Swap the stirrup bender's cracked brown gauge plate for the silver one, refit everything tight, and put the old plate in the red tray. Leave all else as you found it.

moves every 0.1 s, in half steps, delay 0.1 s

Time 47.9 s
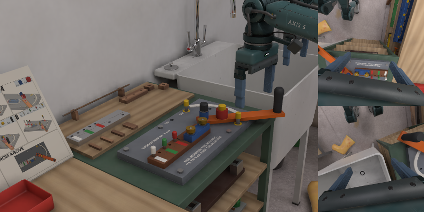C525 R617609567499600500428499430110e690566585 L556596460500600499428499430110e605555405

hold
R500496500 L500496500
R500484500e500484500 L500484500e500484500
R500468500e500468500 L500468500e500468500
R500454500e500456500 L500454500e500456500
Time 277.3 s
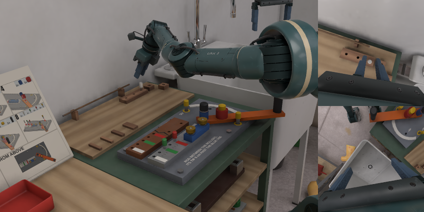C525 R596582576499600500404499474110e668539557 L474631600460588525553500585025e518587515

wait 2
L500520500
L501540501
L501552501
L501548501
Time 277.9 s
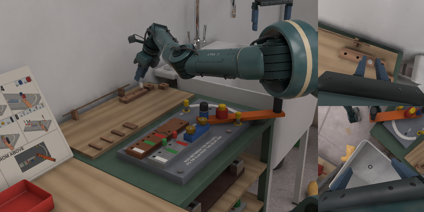C525 R596582576499600500404499474110e668539557 L474635600460588525553500585025e519589515

L500538500
L500526500
L500512500
hold
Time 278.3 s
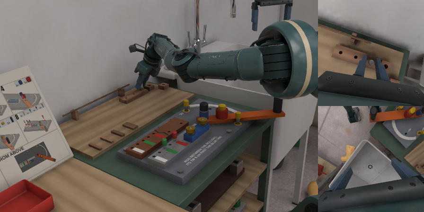C525 R596582576499600500404499474110e668539557 L474643600460588525553500585025e521592516

hold
L500500500500500500475
hold
hold
hold
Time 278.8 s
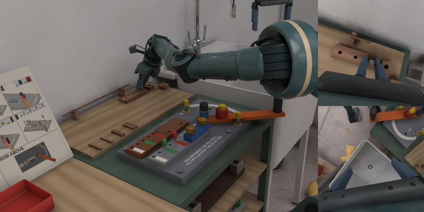C525 R596582576499600500404499474110e668539557 L474644600460588525553500585016e521592516

hold
hold
L500498500
L500488500
L500476500
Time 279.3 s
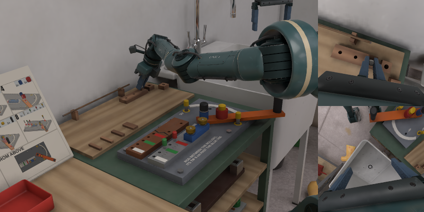C525 R596582576499600500404499474110e668539557 L474643600460588525553500585012e521592516

L500472500
L500476500
L500486500
hold
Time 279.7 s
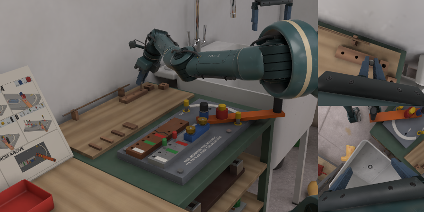C525 R596582576499600500404499474110e668539557 L475638600460588525553500585012e520591515

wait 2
L500486500
L500472497
L501468487501494499500
L502476472503486494500
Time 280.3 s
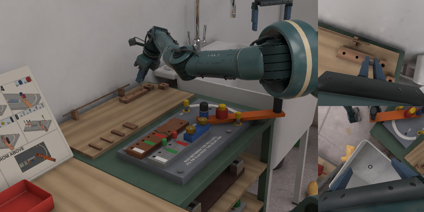C525 R596582576499600500404499474110e668539557 L475635600460588525553500585012e519590515

L505488443501478493500
L506496416500474492500
L510500395498468490500
L511500385497464489500
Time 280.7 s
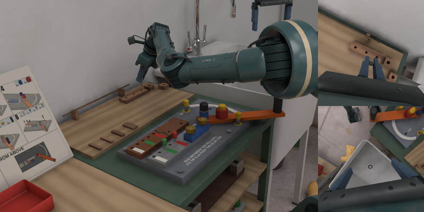C525 R596582576499600500404499474110e668539557 L476632589460589520540497592012e511593505

L511502380496462490500e453510416
L511502380496462490500
L511502380496462493500
L511500380496462493500
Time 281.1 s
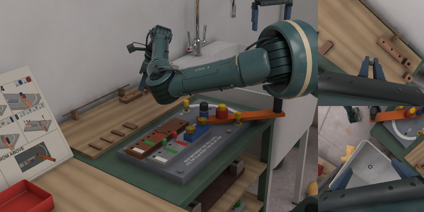C525 R596582576499600500404499474110e668539557 L479632564462592509514496599012e501596486

L511500380494460494500
L511500382496460496500
L511502380496460499500
L511502380496460499500
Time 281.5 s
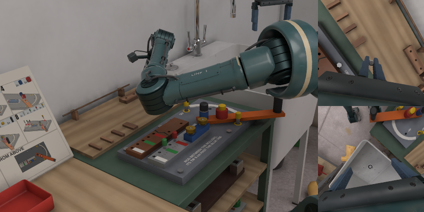C525 R596582576499600500404499474110e668539557 L482632539464593497486498599012e495594468

L511500380496460499500
L512500381494462500500
L514500380493462502500
L512500381494460503500
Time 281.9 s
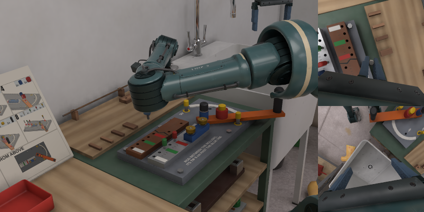C525 R595582576499600500404499474110e668539557 L485631514466593485459500591012e493581449

L512500381494460503500e522376435
L512500381496462504500
L512498384494462506500
L511498391494464506500
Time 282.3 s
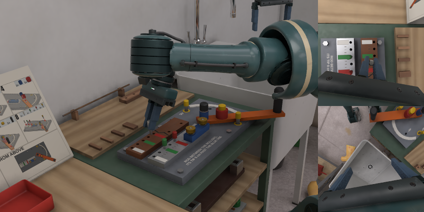C525 R596582576499600500404499474110e668539557 L488631489469591472436501576012e497555434

L509498414494472506500
L505498441496482504500
L502500469497490503500
hold
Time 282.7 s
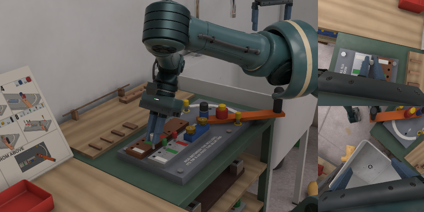C525 R596582576499600500404499474110e668539557 L490631470472588463421500561012e505542428

hold
hold
L500506500
L500514500
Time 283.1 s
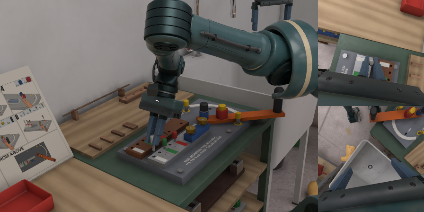C525 R596582576499600500404499474110e668539557 L490631469472588462420500560012e505541427

L500516500
L500516500
L500518500
L500520500
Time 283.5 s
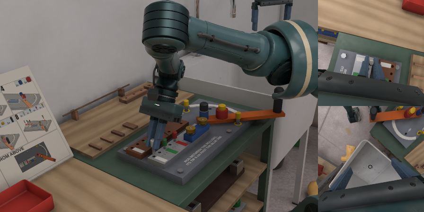C525 R596582576499600500404499474110e668539557 L490634469472588462420500560012e504542428

L500512500
L500504500
hold
hold
L500510500
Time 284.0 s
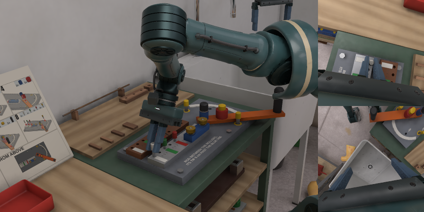C525 R596582576499600500404499474110e668539557 L490637469472588462420500560012e503544429

L500520500
L500516500
L500506500
hold
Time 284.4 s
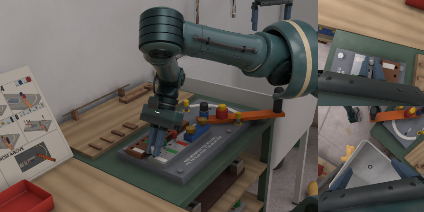C525 R596582576499600500404499474110e668539557 L490639469472588462420500560012e502545430

hold
L500500500500500500513
hold
hold
hold
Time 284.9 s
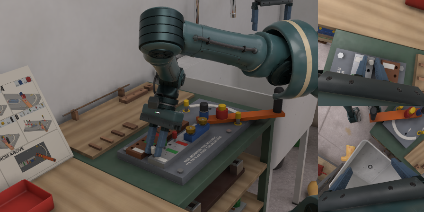C525 R596582576499600500404499474110e668539557 L490639469472588462420500560025e502545430

L500498500
L500488500
L500476500
L500464500
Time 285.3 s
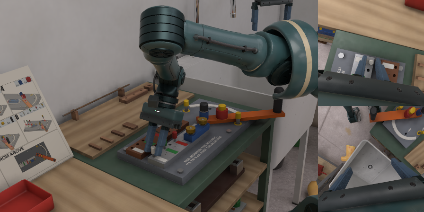C525 R595582576499600500404499474110e668539557 L490638469472588462420500560025e502545430

L500458506
L510464538
L521474573501502499540
L523488594501502499540
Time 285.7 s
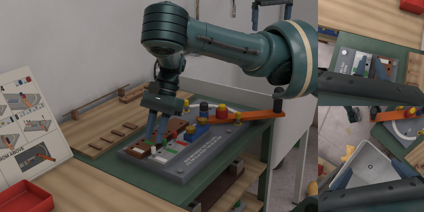C525 R596582576499600500404499474110e668539557 L492630474472588463420500560025e503543429

L520498597501500499540
L515502570500498500534
L511502547
L506500531
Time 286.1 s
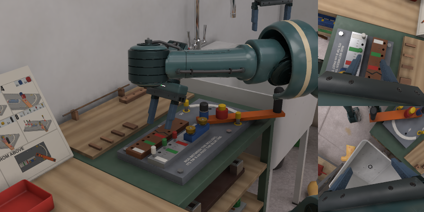C525 R595582576499600500404499474110e668539557 L495629492472589463420500560058e494564439

L506502528
L505502530
L506502531e496538530
L508500532e495514531
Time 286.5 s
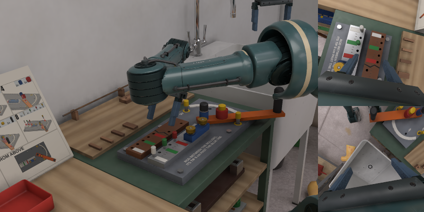C525 R595582576499600500404499474110e668539557 L497630498472589463420500560069e493577445

L508500538e495506537
L506500534e496500535
L503500520e499500521
hold
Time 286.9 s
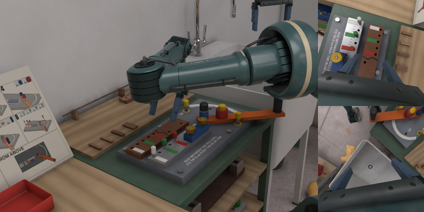C525 R596582576499600500404499474110e668539557 L498630505472589463420500560069e492579453

L500500500
hold
hold
L500508500497502503500
L500522497492502509500e499498518
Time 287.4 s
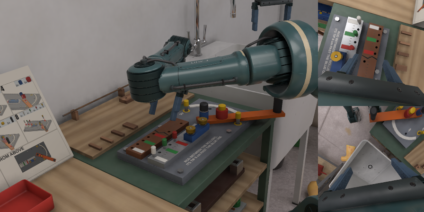C525 R596582576499600500404499474110e668539557 L498630505472589463420500560069e492579454

L499536496483500514500e499496535
L499546496478500517500e499492550
L499550496479500516500e502500549
L497546497e502506527
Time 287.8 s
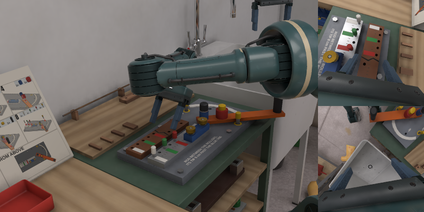C525 R596582576499600500404499474110e668539557 L498638504464580452421500561069e492579461

L500536497
hold
hold
hold
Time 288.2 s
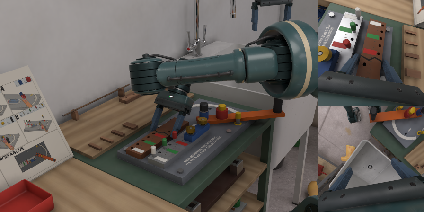C525 R596582576499600500404499474110e668539557 L497644504462578450420500561069e492580465

L499500499500502500460
L499500499500500500460
L500500500500500500460
L500500500500500500460
L500500500500500500490
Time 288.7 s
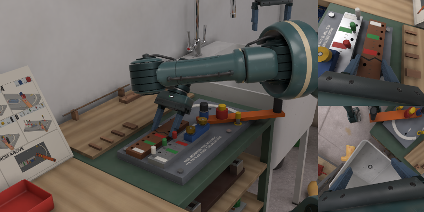C525 R596582576499600500404499474110e668539557 L497644504462578450421500561058e492580465

L500500500500500500490
L500500500500500500490
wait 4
L500488500
L496476496
L471466478
L446462456
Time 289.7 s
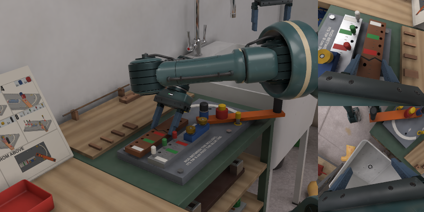C525 R595582577499600500404499474110e668539557 L496641503462578450421500561058e492579463

L430466440
L423476433500502503500
L420486430
L418492429
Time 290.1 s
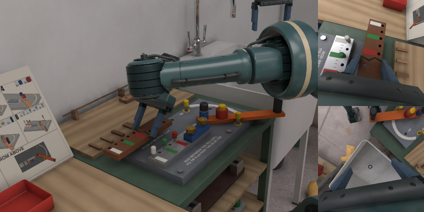C525 R595582576499600500404499474110e668539557 L481636490461578451421500562058e492575447

L418496432
L418496432499502501500
L418496429
L420496430499502501500e519490449
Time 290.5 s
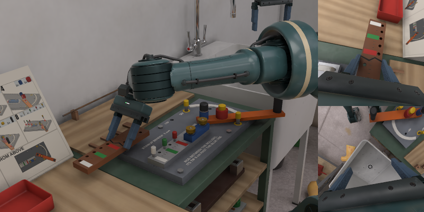C525 R595582576499600500404499474110e668539557 L464635474461578452422500563058e496570432

L420498430
L418498432
L418496432
L418496432499502501500
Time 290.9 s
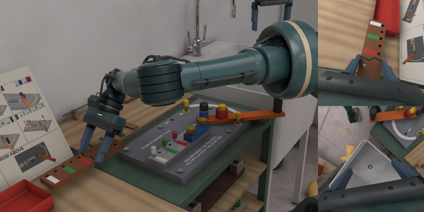C525 R595582576499600500404499474110e668539557 L447635458461578452422500563058e500568423

L418496432
L420496430e503500494
L418496432499502501500e499504501
L418496432e496506507
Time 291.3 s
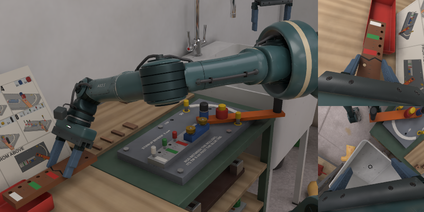C525 R595582576499600500404499474110e668539557 L430635443461578452423500564058e502567420

L420498433e492510514
L420498433499502504500
L418498435
L426498439499502501500
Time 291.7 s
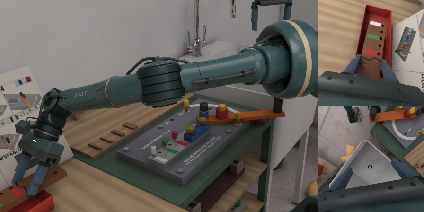C525 R595582576499600500404499474110e668539557 L413635427459578453424500565058e500568422

L441496454
L459496468
L479496488
hold
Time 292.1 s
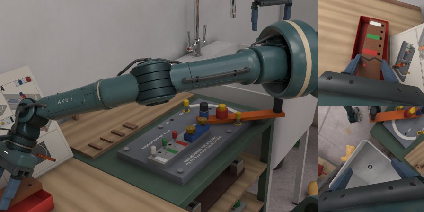C525 R595582576499600500404499474110e668539557 L402635417459578453425500566058e496571431

hold
hold
L499508501
L499522501
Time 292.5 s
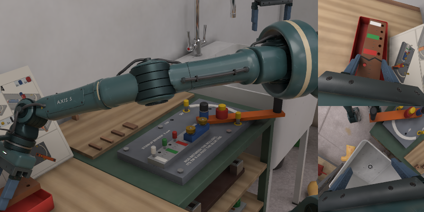C525 R595582576499600500404499474110e668539557 L402636417459578453425500566058e496572432

L501536501
L501544501
L501538499
L500530500
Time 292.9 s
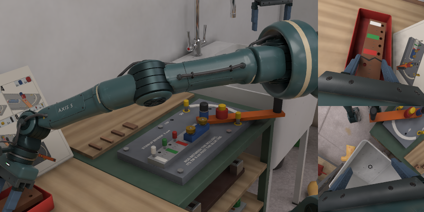C525 R595582576499600500404499474110e668539557 L402644418459578453425500566058e495574437

L501522499499500501500
L500514500
L500506500
hold
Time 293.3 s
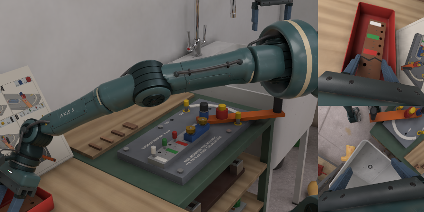C525 R596582577499600500404499474110e668539557 L402648417458577452425500566058e494576441

hold
L499510501501500499510
L499510501501500499508
hold
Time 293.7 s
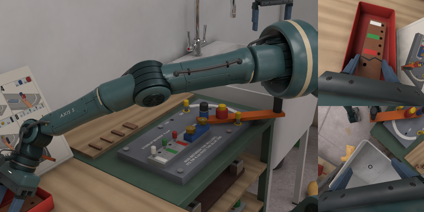C525 R596582576499600500404499474110e668539557 L402648417459578453425500566065e493576442

L501502499501500501500
L501500499
L500486500
L499468501
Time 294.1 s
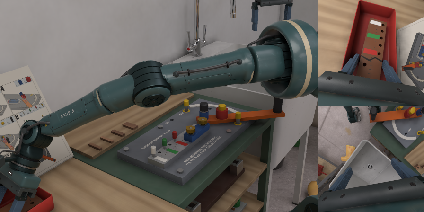C525 R596582576499600500404499474110e668539557 L402648417458578453425500566066e494576441

L499452501
L506444503501500499500
L535444509507500493500
L568444516515500487540
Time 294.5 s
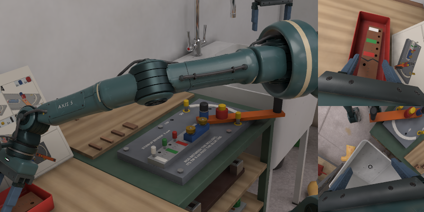C525 R595582576499600500404499474110e668539557 L403639418460579454425500566066e495573435

L588438518518500484540
L594436521520502483540
L595440523520502480534e548484427
L591446521520500480500e546488441
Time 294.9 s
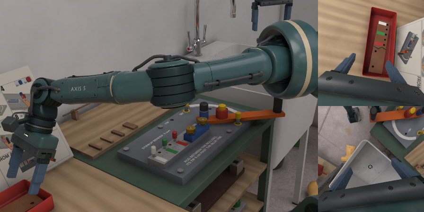C525 R596582576499600500404499474110e668539557 L421626423468588465425499566089e505566415

L574458519515500484500
L551472513511500489500
L526488508
L509496503
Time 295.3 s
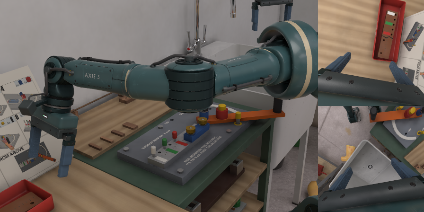C525 R596582576499600500404499474110e668539557 L434618426476594475425499566110e513563406

hold
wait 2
L500502500
hold
hold
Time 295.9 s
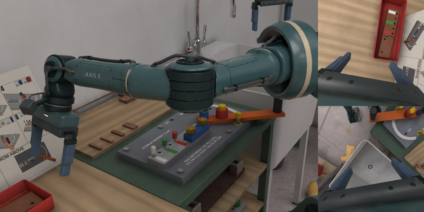C525 R596582576499600500404499474110e668539557 L435618426477594475425500566110e513563405

hold
hold
hold
hold
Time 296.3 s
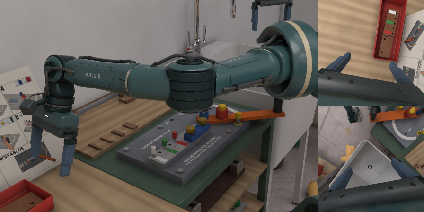C525 R596582576499600500404499474110e668539557 L435618426477594475425500566110e513563405

hold
hold
hold
hold
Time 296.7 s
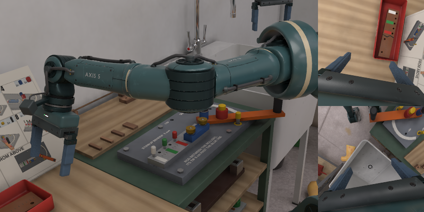C525 R596582576499600500404499474110e668539557 L435618426477594475425500566110e513563405

done
